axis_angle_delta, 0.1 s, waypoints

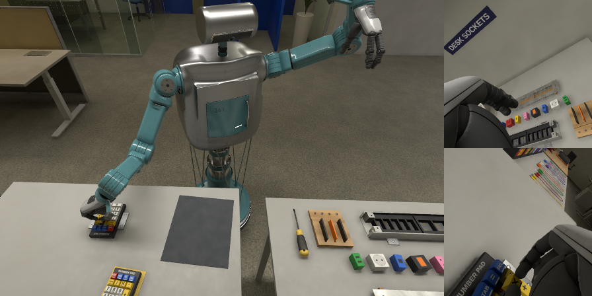R 365 -588 47, 0 0 -100, -39 -92 0, 5, tips 18 32 107, 18 59 108, 6 45 64. L 397 320 530, 0 0 -100, -100 0 0, 96, tips 15 12 123, 21 -106 124, 4 -106 125. Base. Camera 939 -332 819, -69 26 -68, 35 94 0

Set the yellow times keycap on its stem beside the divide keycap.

right position: 0.2 -0.1 -0.8; rotation: 0.03 0.12 0.99 0.2; gripper: 0.0; thumb: 0.0 0.3 -0.2; index: 0.1 -0.3 -0.1; middle: 0.0 0.0 0.0
left position: 0.0 0.0 -0.1; rotation: 0.66 -0.69 -0.28 0.1
base: 0.0 0.0 0.0
